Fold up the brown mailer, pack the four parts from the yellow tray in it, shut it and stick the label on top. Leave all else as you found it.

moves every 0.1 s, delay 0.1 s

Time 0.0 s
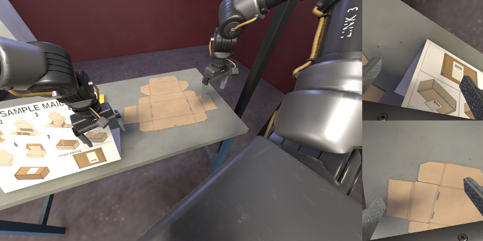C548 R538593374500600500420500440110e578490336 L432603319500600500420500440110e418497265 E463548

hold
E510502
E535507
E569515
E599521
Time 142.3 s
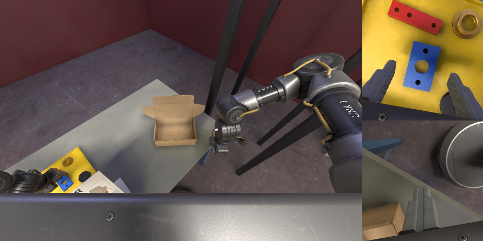C556 R543657308501600501500501400000e593559323 L351676277472594520559500581073e341556239 E500556

L499525501
L500521501
L500514500
L501507499
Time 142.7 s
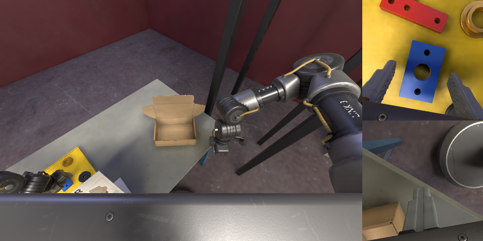C556 R543657308501600501500501400000e593559323 L350686277472594520559500581073e343562246 E500556

hold
hold
L500500500500500500460
L500500500500500500460
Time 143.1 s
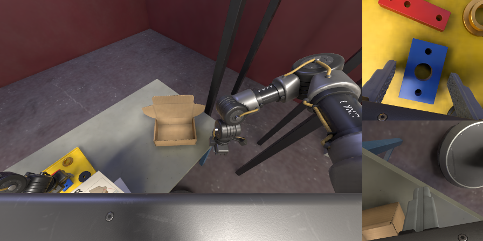C556 R543657308501600501500501400000e593559323 L350687277472594520559500581073e343563247 E500556

L500500500500500500460
L500499500500500500460
L500499500500500500460
L500499500500500500490
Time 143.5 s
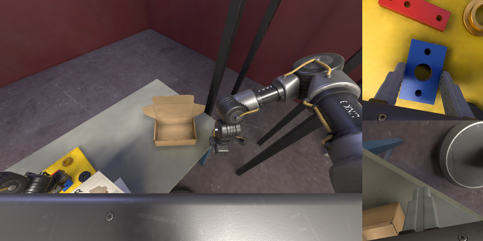C556 R543657308501600501500501400000e593559323 L350687277472594520559500581048e343563247 E500556

L500500500500500500490
L500500500500500500490
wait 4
L500484500
L501468501
L505455509500502500500
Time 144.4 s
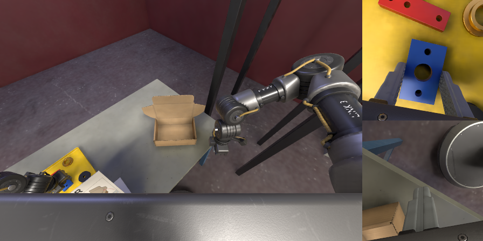C556 R543657308501600501500501400000e593559323 L351685277472594520559500581048e343562246 E500556

L511453519500504500500
L518461534500506500500
L523472545500508500500
L526482553500509500500
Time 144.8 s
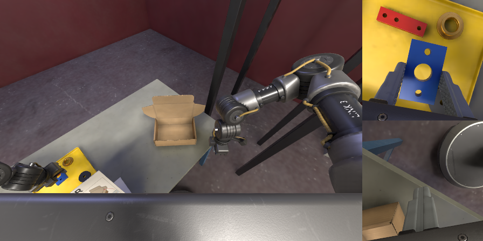C556 R542657309501600501500501400000e593559324 L354669284473594522563500578048e341554239 E500556

L529486554500510500500
L534488550500510500500
L540489544500510500500
L547491536500509500500
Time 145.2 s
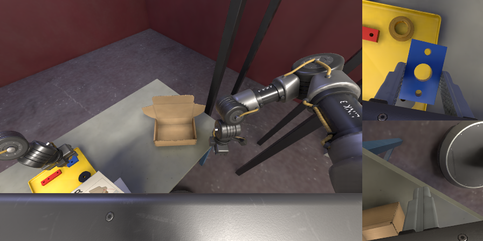C556 R543657308501600501500501400000e594559323 L365662303476594525572500569048e343558252 E500556

L553493529500509500500
L557497518500509501500e524512554
L560498511500509500500
L560499504500508500500
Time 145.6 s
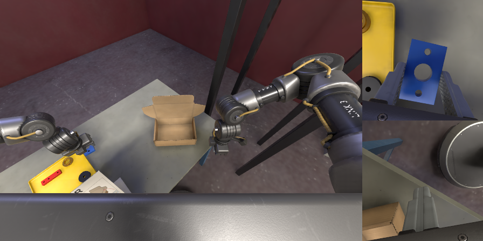C556 R543657308501600501500501400000e593559323 L384660315480594528580500560048e350563271 E500556

L561500501500507500500e540514557
L562501500500507500500e551507564
L562501502500507500500e563495570
L562500505500508500500e571488568
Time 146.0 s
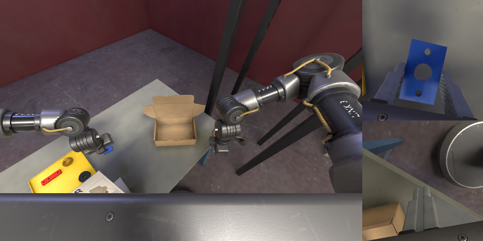C556 R543657308501600501500501400000e594559323 L408660316483594530586499551048e365567293 E500556

L560500508499508501500e573491558
L559500512499508501500e573489548
L559500515500509500500e568492536
L558499519500510500500e558494526
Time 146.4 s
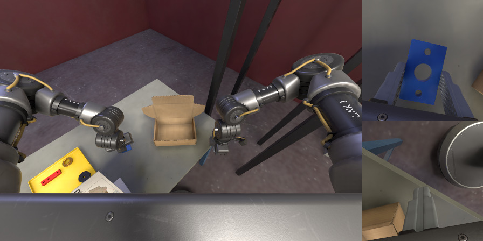C556 R542657308501600501500501400000e593559323 L431660318485594531591500542048e392564316 E500556

L557499523500510500500e550498518
L556499526500509500500e544499514
L555499526500509499500e542500509
L555499526500510499500e539500507
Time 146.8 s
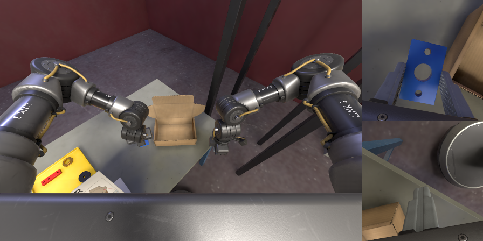C556 R543657308501600501500501400000e593559323 L453660327489594533595501530048e413562324 E500556

L556499526500510499500e539499506
L556499526501510500500
L556499526501510500500
L555502526501510500500
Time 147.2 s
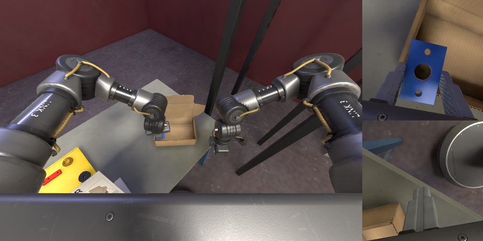C556 R543657308501600501500501400000e593559323 L474660337494594533598500518048e429562327 E500556

L551507525500509499500
L536525519500507499500
L519542513
L505552508
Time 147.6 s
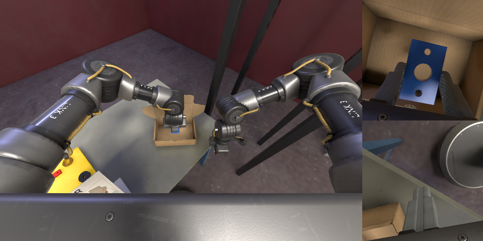C556 R542657308501600501500501400000e593559323 L493664346498594534600500506048e443565326 E500556

L500549505
L498540502
L498531500501500500510
L498517500501500500508
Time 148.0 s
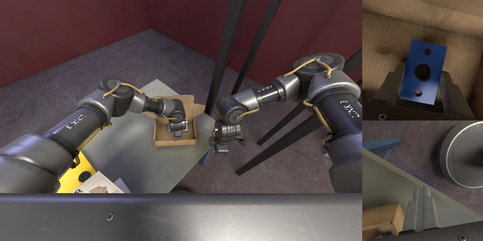C556 R543657308501600501500501400000e593559323 L496682349498594534600500505048e448579322 E500556

L499507499
hold
hold
hold
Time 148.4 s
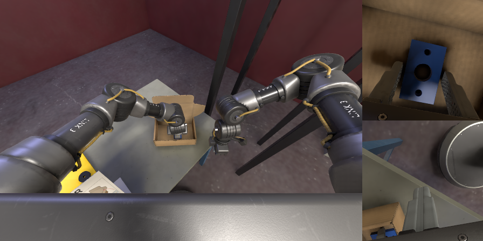C556 R542657308501600501500501400000e593559323 L495686349498594535600500505056e448582321 E500556

hold
L500484500
L500467500
L499450500500500500500
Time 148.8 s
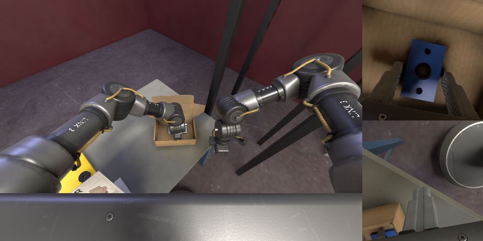C556 R542657308501600501500501400000e593559323 L495683349499594535600500505056e447581321 E500556

L495447497499501500494
L480454492500503500500
L463468486500505501500
L449485480500507501500
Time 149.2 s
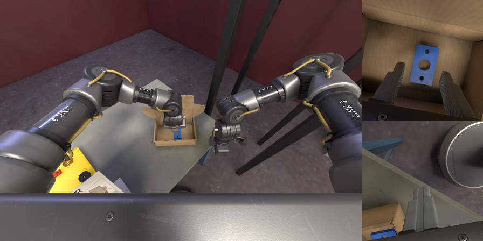C556 R542657308501600501500501400000e593559323 L490665347500594535600500502050e440569326 E500556

L444495478499508500500e442489498
L441500477499509500500e438492493
L442501477499509500500e437494488
L443500477500509500500e436496482
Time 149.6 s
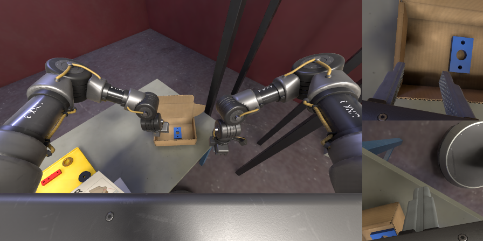C556 R543657308501600501500501400000e594559323 L470662339503594535600500491050e419563325 E500556

L443500476500509500500
L443500476500509500500
L442501476499508500500
L443501477500508500500
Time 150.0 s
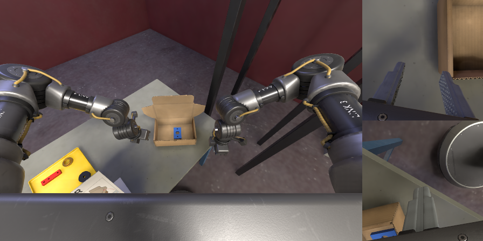C556 R542657308501600501500501400000e593559323 L448663330507594534598500479050e393562317 E500556

L444501478500508500500e429504444
L442500480500509500500e432501436
L441500482500509500500
L441499483500509500500
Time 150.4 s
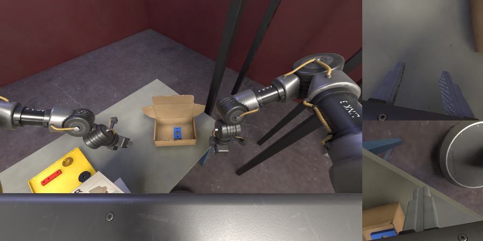C556 R543657308501600501500501400000e593559323 L426663322511594533595500469050e367563297 E500556

L441501483500508500500
L441500484500508500500
L442500484500508500500
L441500484500509500500
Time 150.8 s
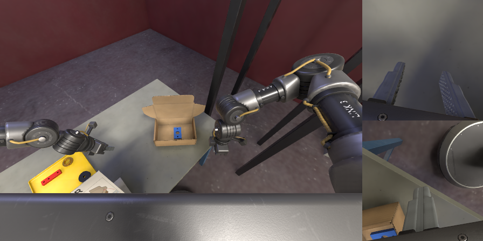C556 R543657308501600501500501400000e593559323 L403663316514594531591500458050e350559273 E500556

L441500483500509500500
L441501482500508500500
L442502481500508500500
L444506478500508500500
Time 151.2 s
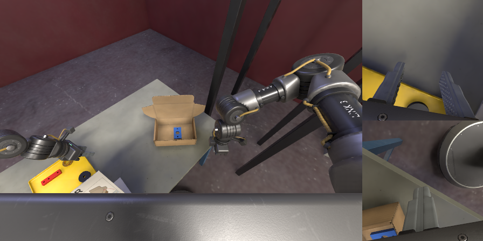C556 R543657308501600501500501400000e593559323 L380663309518594529586500448050e343555252 E500556

L446508474500509500500
L447511471500509500500
L447511470500509500500
L448512470500509501500
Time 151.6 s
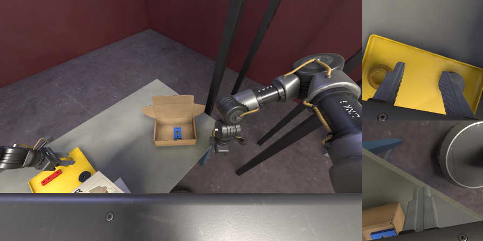C556 R543657308501600501500501400000e593559323 L359666299522594527579500438050e341553240 E500556

L448511470500509501500
L450511471500508501500
L453510473500507500500
L460509477500507500500
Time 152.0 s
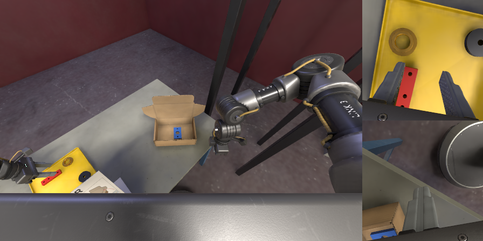C556 R543657308501600501500501400000e593559323 L339671288524594525571500430050e341553237 E500556

L469507483500505500500
L483504491500503500500
hold
L500500499
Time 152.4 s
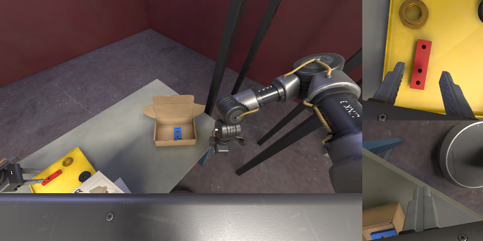C556 R543657308501600501500501400000e594559323 L329673282526594523567500425050e341555239 E500556

L501499500500500501500
hold
L500500500
hold
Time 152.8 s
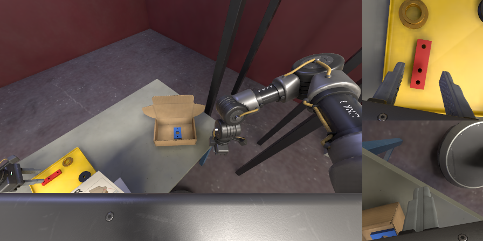C556 R543657308501600501500501400000e593559323 L329673282525594523567500425050e341555239 E500556

hold
L502509502500498500500
L504519503500496500500
L505526504500496500500
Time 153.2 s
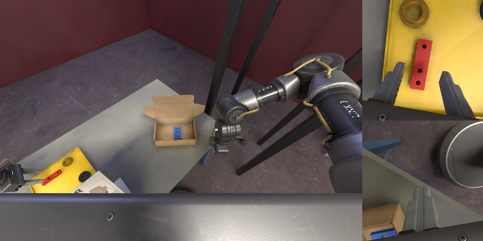C556 R542657308501600501500501400000e593559323 L329675282525594523568500426050e341556240 E500556

L503527503500497500500e505519514
L501523502500498500500
L501519499
L501510500
